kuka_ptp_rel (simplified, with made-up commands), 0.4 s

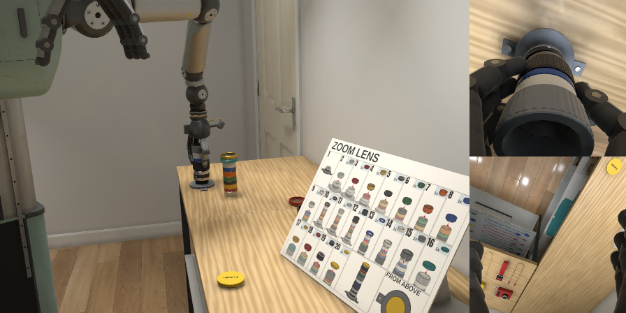R joints 135 -2 -116 81 -71 48 81, 515 45 1348, 0 0 -100, 0 100 0, 126, tips 0 -75 145, 23 74 147, 0 74 147, -23 74 147. L joints -15 97 -118 86 43 9 -102, -125 679 943, 0 0 -100, 96 -29 0, 52, tips 0 33 145, 23 -28 146, 0 -36 147, -23 -28 146. Torso joints 920. Base. Camera 1231 -270 1363, -75 61 -24, 64 77 -5

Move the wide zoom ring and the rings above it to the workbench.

R: PTP_REL {A1 0.00, A2 -0.07, A3 -0.02, A4 -0.07, A5 -0.01, A6 0.03, A7 -0.02}
L: PTP_REL {A1 -0.03, A2 2.17, A3 0.87, A4 -0.12, A5 -0.65, A6 2.24, A7 0.63}
L: GRIP(37.3)
